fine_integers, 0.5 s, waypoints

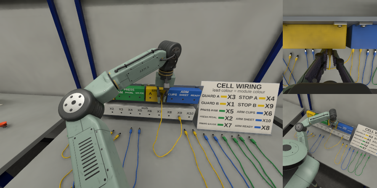R 704 -46 219, 18 1 -98, 2 -100 0, 14. Base. Camera 246 11 480, 88 10 -46, 12 -99 0
70421,-4618,21855,-31218,-307,-2896,1403,0,0,0

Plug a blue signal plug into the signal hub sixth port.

70467,-4616,21824,-31214,-318,-3136,3099,36,-2,1
